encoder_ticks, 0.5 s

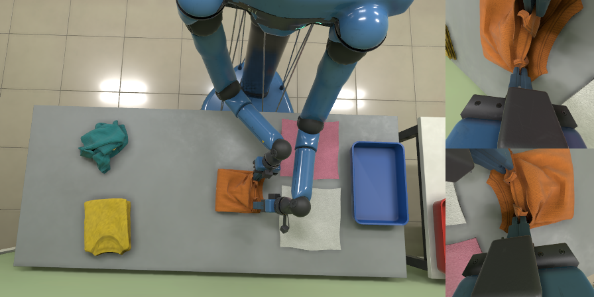R joints -49 15 93 -28 -100 32, 463 72 49, 41 -22 -88, 11 -95 28, 4. L joints 1 20 84 36 -96 -163, 577 95 48, 10 -58 -81, -18 79 -59, 4. Torso joints 636. Base. Camera 615 -48 1452, -17 -3 -99, -21 98 1
1489,2222,3110,1734,907,2415,4,2060,2270,3004,2455,960,195,4,636,0,0,2048

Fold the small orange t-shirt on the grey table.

1489,2223,3111,1739,907,2417,19,2061,2271,3003,2451,954,190,19,636,0,0,2048
